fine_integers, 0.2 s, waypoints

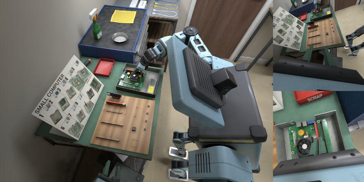R 531 -369 60, 51 -4 -86, -6 -100 1, 5. L 476 319 247, 15 -80 -58, -87 17 -46, 36. Base. Camera 366 412 911, 11 -57 -81, -98 -20 0
53051,-36880,6010,30051,-856,8223,469,47581,31881,24695,13804,-21137,11979,3570,0,0,0

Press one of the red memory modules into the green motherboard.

53065,-36896,5513,30098,-866,8107,0,47650,31852,24690,13805,-21135,11973,3570,6,-10,1
